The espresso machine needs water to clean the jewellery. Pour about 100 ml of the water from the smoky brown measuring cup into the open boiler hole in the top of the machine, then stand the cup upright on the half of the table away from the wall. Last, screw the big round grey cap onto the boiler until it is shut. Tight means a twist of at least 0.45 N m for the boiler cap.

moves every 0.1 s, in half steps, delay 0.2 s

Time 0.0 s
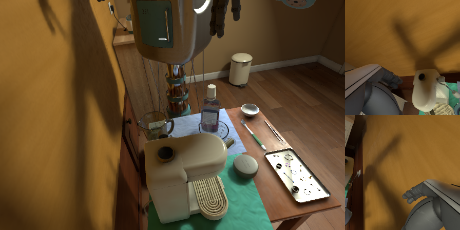C541 R454516420500600500442500419096t515488623i521606624m504606625e414451487 L529530361500600500558500581096t515512623i521394624m504394625e595524409

hold
Lt500502499i500498499
Lt500508497i500491496m500495498
Lt499515492i500485491m500486492
Lt500520487i500478485m500483489
Lt500517487m500484488
Lt501510490i500489490
Lt501505495i500494494m500492493
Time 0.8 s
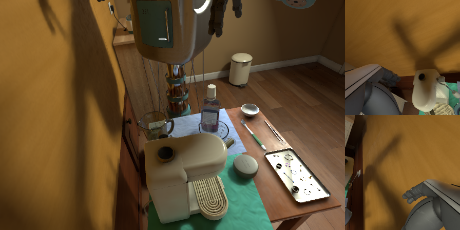C541 R454516420500600500442500419096t515488623i521606624m504606625e414451487 L529530361500600500558500581096t515526616i521382619m504383619e595524409

Lt499502498
Lt500501499i500499498
L498512501500504500500
L496528501500512500500t500500499
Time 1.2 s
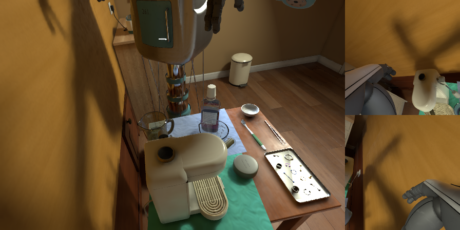C541 R454516420500600500442500419096t515488623i521606624m504606625e414451487 L529530361500600500558500581096t516536607i521371608m504371609e595524409

L493552501500522500500
L491572502500530500500
L490586503500534500500
L488588505500534500500
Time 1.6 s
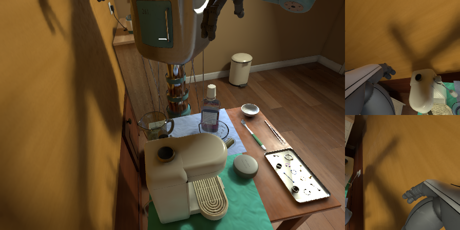C541 R454516420500600500442500419096t515488623i521606624m504606625e414451487 L528536361500600500565500576096t515536606i521371607m504370608e595528410

L485588504500534500500
L481588505500536500500
L475586510500536500500
L469586516500536500500e496516508
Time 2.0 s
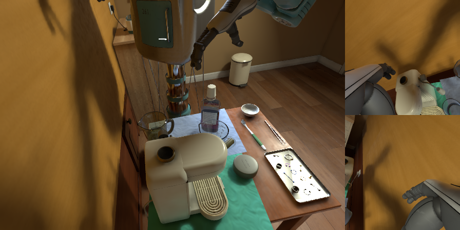C541 R454516420500600500442500419096t515488623i521606624m504606625e414451487 L525556362500600500584500555096t515536606i521371607m504370608e594541416

L460584518500536500500
L453582521500534500500
L444578526498534501500
L437574531498532501500
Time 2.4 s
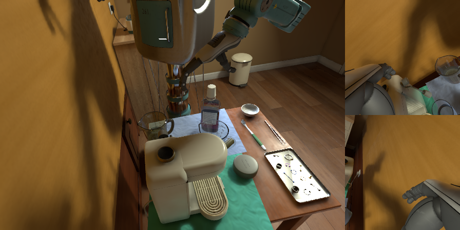C541 R454516420500600500442500419096t515488623i521606624m504606625e414451487 L519572364501600500594499534096t515536606i521371607m504370608e593544416

L432568533501530502500
L427562537501530502500
L423558538500528500500
L421554540500526500500
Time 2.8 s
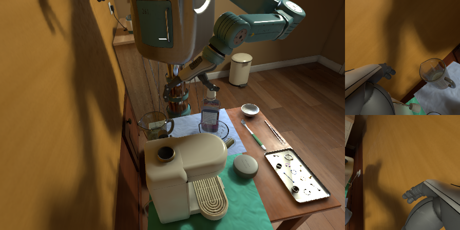C541 R454516420500600500442500419096t515488623i521606624m504606625e414451487 L506588371500600500599500511096t515536606i521371607m504370608e587548412

L420550541500524500500
L420550541500524503500e431556498
L420550541500524503500
L420550541500524500500
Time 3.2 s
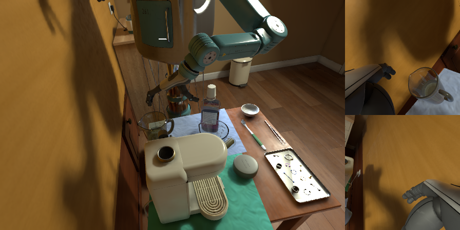C541 R454516420500600500442500419096t515488623i521606624m504606625e414451487 L490600379501600500600499492096t515536606i521371607m504370608e574558409

L428542536500522500500
L445532528500516500500
L467520517500510500500
L488508507
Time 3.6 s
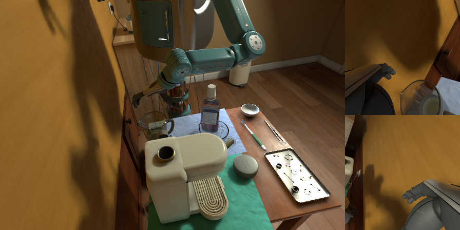C541 R454516420500600500442500419096t515488623i521606624m504606625e414451487 L473610387500600500597500474096t515536606i521371607m504370608e559568409

hold
hold
hold
L500512500t500497503i500503503m500503503
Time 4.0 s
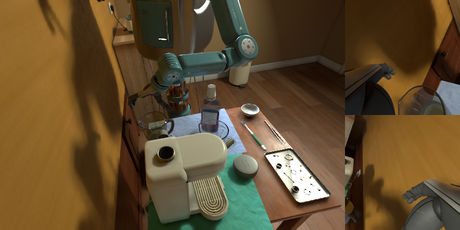C541 R454516420500600500442500419096t515488623i521606624m504606625e414451487 L469612389501600500595499470096t515536606i521371607m504370608e555569409

L500526500t500496505i500505504m500505504
L500542500m500505504
L500552500t500497504i500504503m500504503
L500558500t500498500i500502501m500501500
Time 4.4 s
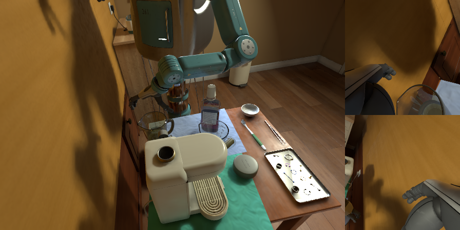C541 R454516420500600500442500419096t515488623i521606624m504606625e414451487 L469615389501600500595500470096t515534608i521373609m504372610e555570409

L501558502t500489506i500508505m500505502
L501548502498498501500t500498501i500499500m500500501
L500534500t500492505i500505503m500503502
L500518500t500505497i500497498m500498499
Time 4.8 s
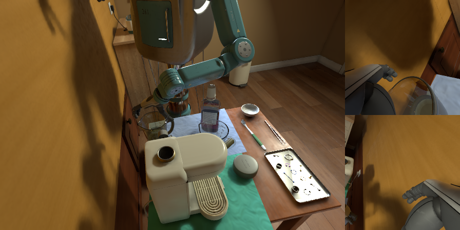C541 R454516420500600500442500419096t515488623i521606624m504606625e414451487 L469626389501600500595500470096t515530612i521377612m504376613e554572412

Lt500504498i500498499m500499500
Lt500506496m500498499
Lt500503499
hold
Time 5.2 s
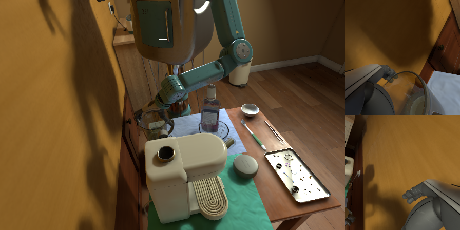C541 R454516420500600500442500419096t515488623i521606624m504606625e414451487 L469631389500600500596500471096t515529613i521378613m504376614e553573414

Lt500496503i500505504m500505504
Lt500495503
Li500505504
Li500506504m500505504
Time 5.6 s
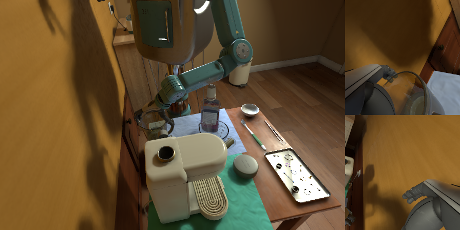C541 R454516420500600500442500419096t515488623i521606624m504606625e414451487 L469631389500600500596500471096t515530613i521378614m504378615e553573414

Lt500498501i500506504m500505504
Lt500498501i500501500m500505503
Lt500497501m500506503
Lt500496502m500506503
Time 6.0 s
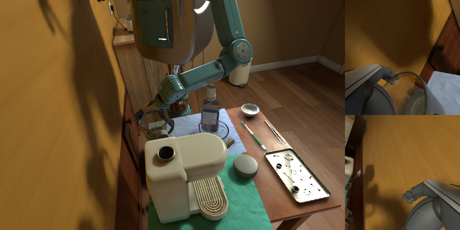C541 R454516420500600500442500419096t515488623i521606624m504606625e414451487 L469631390500600500596500471096t515525616i521383618m504384620e553573414

Lt500496502m500505503
Lt500497503i500499500m500505503
Lt500497502m500499499
Lt500497502m500499499
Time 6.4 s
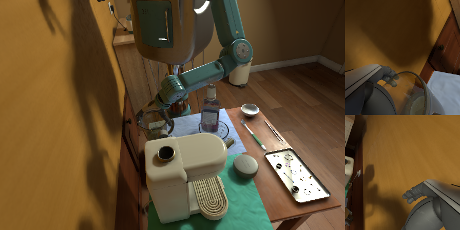C541 R454516420500600500442500419096t515488623i521606624m504606625e414451487 L469631389500600500596500471096t515521618i521382616m504389623e553573414

hold
Lt500496503
Lt500493502i500507503m500503501
Lt501476505i499517506m500510502
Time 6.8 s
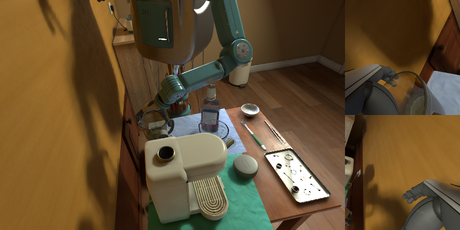C541 R454516420500600500442500419096t515488623i521606624m504606625e414451487 L469631389500600500596500471096t515519620i521380616m504388622e553573414

Lt502458505i499526508m500516502
Lt502456503i499528507m500518502
Lt501460503m500518502
hold
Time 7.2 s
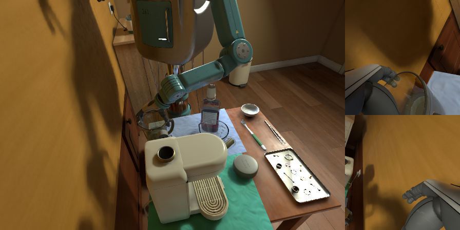C541 R454516420500600500442500419096t515488623i521606624m504606625e414451487 L469631389500600500596500471096t515511621i521386618m504390623e553573414

Lm500518501
hold
hold
hold
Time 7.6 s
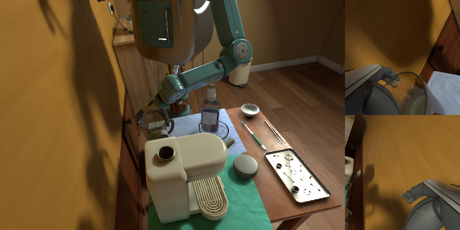C541 R454516420500600500442500419096t515488623i521606624m504606625e414451487 L469631389500600500596500471096t515510621i521388618m504390623e553573413

hold
hold
L500480500
L500456500
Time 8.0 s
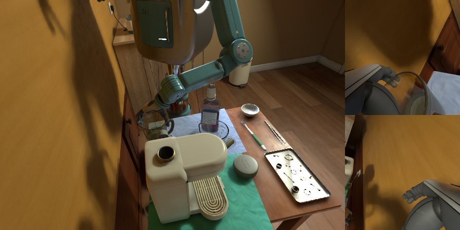C541 R454516420500600500442500419096t515488623i521606624m504606625e414451487 L469631389500600500596500471096t515510622i521388618m504390623e553573413

L496420495500498500500
L495394494502494499500t499463502m501519502
L494386487503484500500
L493396480504476499500
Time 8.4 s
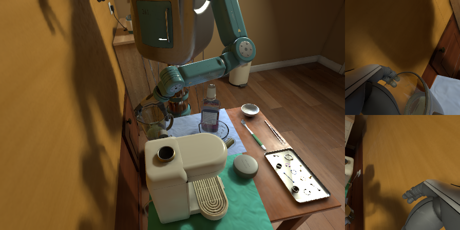C541 R454516420500600500442500419096t515488623i521606624m504606625e414451487 L469620389501600500596499472096t516510622i521387618m504389623e555572412

L493420472507470496500t498464501i500526507m501522502
L490442469507468496500
L490460469507466496500
L492468468507466496500
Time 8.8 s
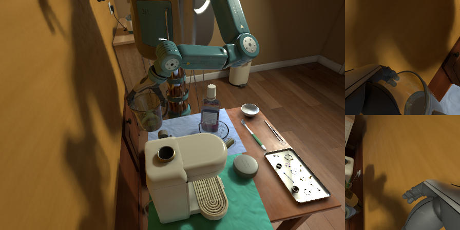C541 R454516420500600500442500419096t515488623i521606624m504606625e414451487 L468601385502600504599498490096t516509623i522385617m504387623e555567406

L492472468507466496500e479502497
L490472466507464496500e478502495
L492474468506464495500
L492472468506466495500t498466501i499527507m500524502
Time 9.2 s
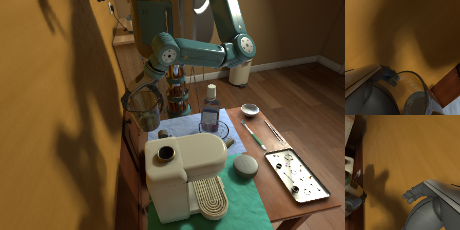C541 R454516420500600500442500419096t515488623i521606624m504606625e414451487 L466595378503599510599495514096t515508623i522385617m505387623e551566404

L492472468506466498500
L492472468506466498500
L493472470506466495500
L492470468506466495500
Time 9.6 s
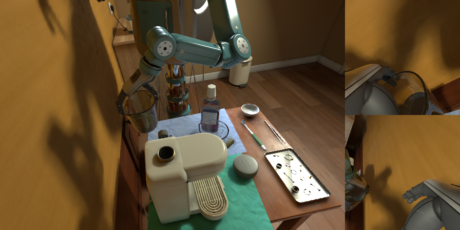C541 R454516420500600500442500419096t515488623i521606624m504606625e414451487 L464591371503599516592491539096t515508623i522385617m504387623e547566402

L492472468507464496500
L492472468507464496500
L492472468507466496500
L492472468506466495500t500467501
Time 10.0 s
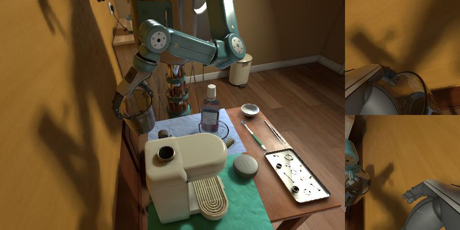C541 R454516420500600500442500419096t515488623i521606624m504606625e414451487 L463586365501598522578486560096t514508623i522385617m504387623e541564399

L493472470506466495500
L493472470505466496500
L493472470506466498500
L493472470507466496500
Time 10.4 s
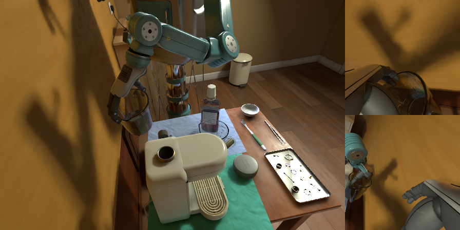C541 R454516420500600500442500419096t515488623i521606624m504606625e414451487 L461581358498596526560480577096t514508623i522385617m504387623e535561397

L493472470507464496500
L493472470506464495500t500468501i498528507m501525502
L494472468507466496500
L494472468507466496500
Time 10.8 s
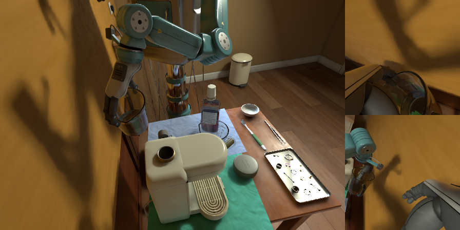C541 R454516420500600500442500419096t515488623i521606624m504606625e414451487 L459576352493595530538474589096t514508623i522385617m504387622e528557394

L496474470506466498500
L499478470507466499500
L501482470508466501500
L504484471508464501500
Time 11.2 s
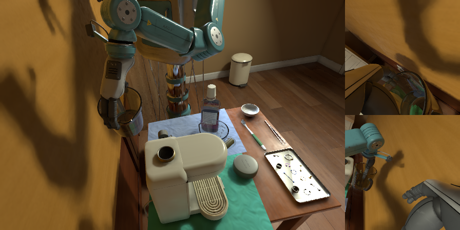C541 R454516420500600500442500419096t515488623i521606624m504606625e414451487 L458571345488594533514469594096t515508623i521385617m504387623e521551392

L507486471508464504500
L510490471507466505500
L513494471506466508500
L515496472508466509500t500469501m501526502
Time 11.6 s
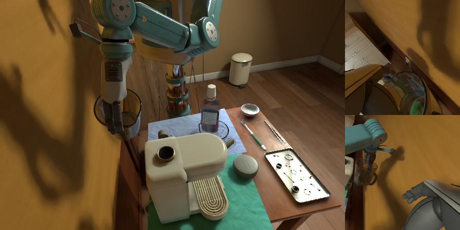C541 R454516420500600500442500419096t515488623i521606624m504606625e414451487 L458569339477591534491463593096t515508623i521385617m504387623e517547390

L517500473506466511500
L518502475506468511500
L521504475507468512500
L521504475507466512500
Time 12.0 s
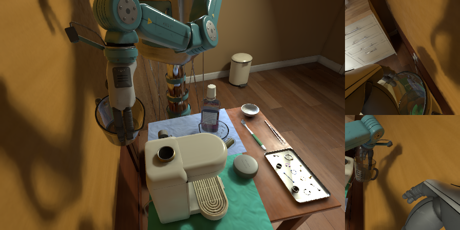C541 R454516420500600500442500419096t515488623i521606624m504606625e414451487 L461569333464588531471458586096t515508623i521385617m504387623e516546390

L521504475507466512500
L519504476507466512500
L519504476506468513500
L519504476506468513500t499470501i499529507m501527502
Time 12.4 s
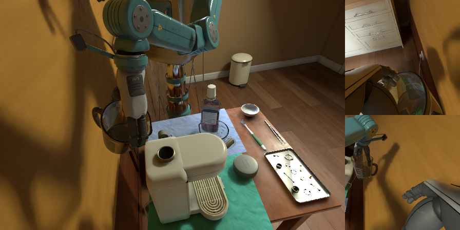C541 R454516420500600500442500419096t515488623i521606624m504606625e414451487 L464571327450583525455450574096t515508623i521385617m504387622e517546390

L521504478507466512500
L519504476507466512500
L519504476506466513500
L518502477506468513500
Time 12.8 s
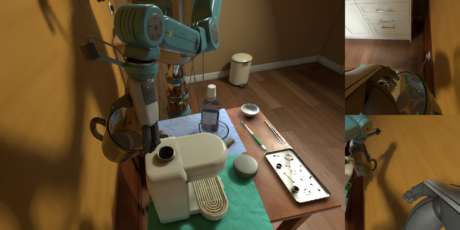C541 R454516420500600500442500419096t515488623i521606624m504606625e414451487 L468573322438577515443443559096t515508623i521385617m504387622e518547390

L514502483506474511500
L511500488504482507500
L506498495501490504500
hold
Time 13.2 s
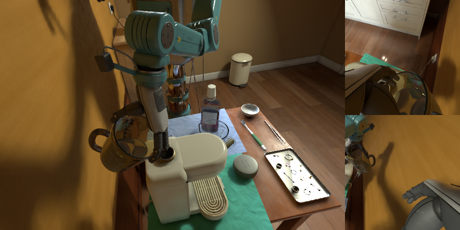C541 R454516420500600500442500419096t515488623i521606624m504606625e414451487 L471574317430572505437436544096t515508623i521386617m504387623e518546389

Lt498471501
hold
hold
L500496500500500503500i498529507m502528502
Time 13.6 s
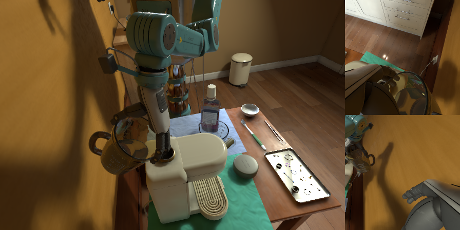C541 R454516420500600500442500419096t515488623i521606624m504606625e414451487 L471574317430571503436435542096t515508623i522386617m504387623e518547389

hold
hold
L503494500501498507500
L504492502500498516500
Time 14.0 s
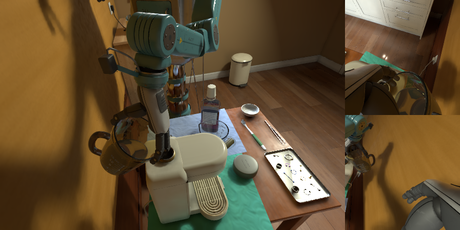C541 R454516420500600500442500419096t515488623i521606624m504606625e414451487 L471574316429571502436435542096t514508623i521386617m504387623e518547390

L508496501499498521500
L513504500502500524500
L514508498502500524500
L513508500500500526500
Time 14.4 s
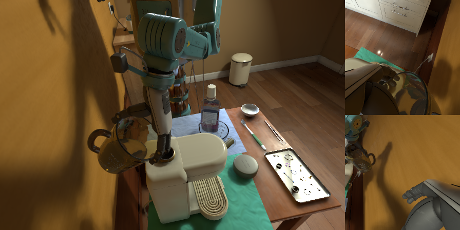C541 R454516420500600500442500419096t515488623i521606624m504606625e414451487 L472574316421562502444427541096t514508623i521386617m504387623e521550391

L510506500501498523500
L508502501501500520500
L506498501502500514500t500470501m502529503
L506498501502500512500
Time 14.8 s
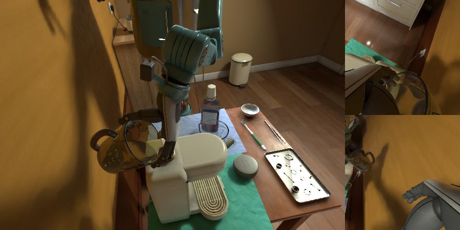C541 R454516420500600500442500419096t515488623i521606624m504606625e414451487 L473576316414550502455420540096t514508623i521386617m504387622e524554392

L506498501500500510500
L504498502500500510500
L504498502500500510500
L504498502500500510500
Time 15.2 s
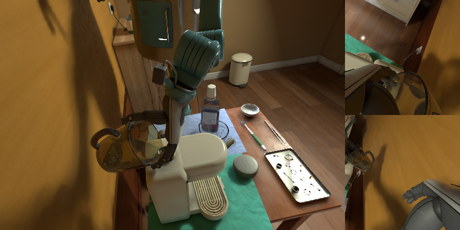C541 R454516420500600500442500419096t515488623i521606624m504606625e414451487 L474576316410544503461417539096t514508623i521386617m504387623e525555393

hold
L503498500
L503498500501500504500t503453502i499535510m500527503
hold
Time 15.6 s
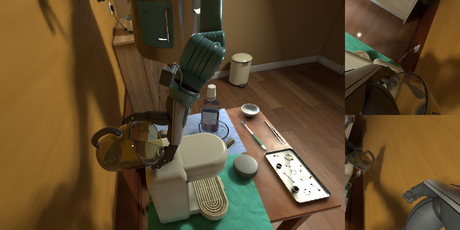C541 R454516420500600500442500419096t515488623i521606624m504606625e414451487 L475576316408540503464415539096t514508623i521386617m504387623e526556394

L501496502499500506500
hold
L501496502501500504500
L503496500501500504500
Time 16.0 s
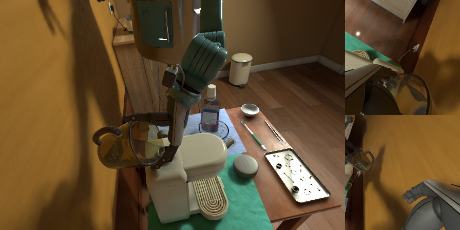C541 R454516420500600500442500419096t515488623i521606624m504606625e414451487 L475576316408538503466415539096t513512623i522385619m502388623e526557394

hold
L503496500499500506500
hold
L501496502501498504500
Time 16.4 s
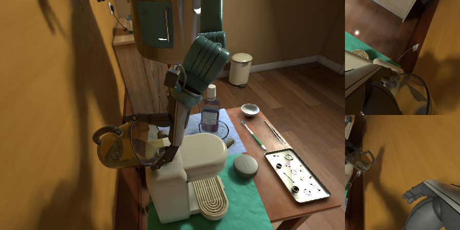C541 R454516420500600500442500419096t515488623i521606624m504606625e414451487 L475576316407537503467414539096t513512622i522385619m502389623e526557394

L501496502501498504500
L501496502501500504500
hold
L503496500501500504500
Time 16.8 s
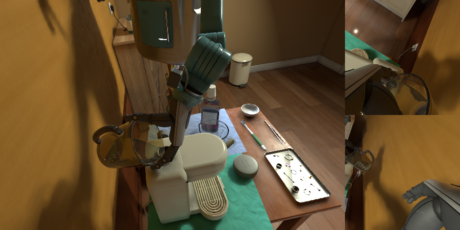C541 R454516420500600500442500419096t515488623i521606624m504606625e414451487 L476576316406535502468413539096t513512622i522385619m502389623e527557395

L503496500499500506500
L503498500499500506500
hold
L501496502501500504500
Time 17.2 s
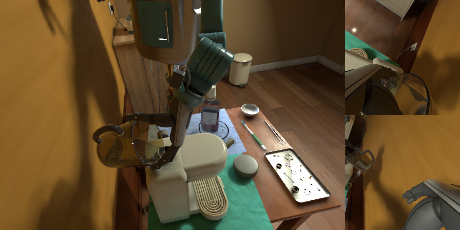C541 R454516420500600500442500419096t515488623i521606624m504606625e414451487 L476576316406534502470413539096t513512622i522385619m502389623e527557395

hold
L501496502501500504500
L503496500501500504500
L503496500501500504500
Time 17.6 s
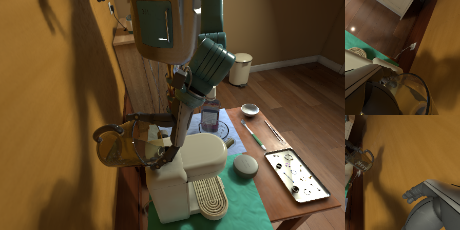C541 R454516420500600500442500419096t515488623i521606624m504606625e414451487 L476575316405532503471412539096t513512622i522385619m502389623e527558395

L503496500499500506500
hold
L501498502501500504500
L501496502501500504500
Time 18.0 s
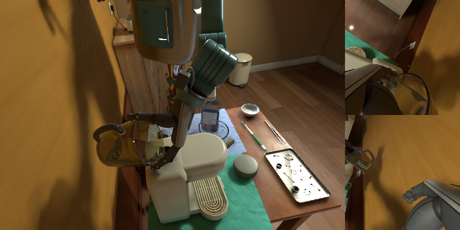C541 R454516420500600500442500419096t515488623i521606624m504606625e414451487 L476575316405530503473412539096t513512622i522385619m502389623e527558395

L501496502501500504500
L501496502501500504500
L501496502501500504500
hold
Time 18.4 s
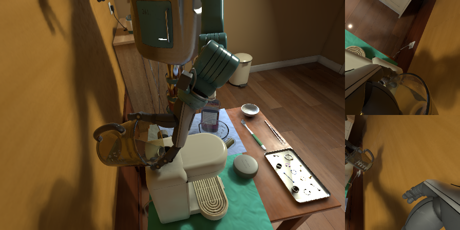C541 R454516420500600500442500419096t515488623i521606624m504606625e414451487 L477575316404529503474411538096t513512622i522385619m502389623e527558395

L497498500499500498500
L494498499498500491500
L490496500499500483500
L487494503498500476500
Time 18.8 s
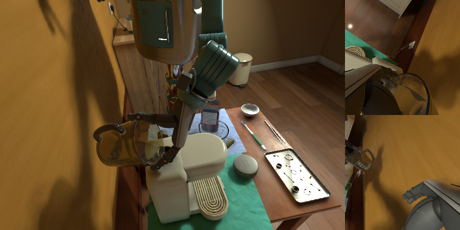C541 R454516420500600500442500419096t515488623i521606624m504606625e414451487 L476575316405530503473412539096t513512622i522385619m502389623e527558395

L484492503497500471500
L484488503499502470500
L484486503500502472500
L488484502500500474500
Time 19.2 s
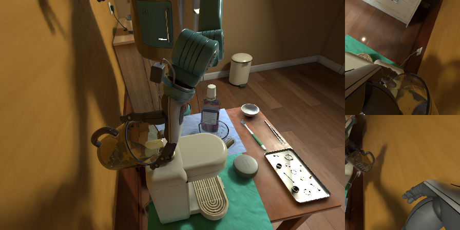C541 R454516420500600500442500419096t515488623i521606624m504606625e414451487 L474576316412548502456419540096t514512622i522385619m502389623e525555393

L493488501500500484500
L498492501499500496500
hold
hold
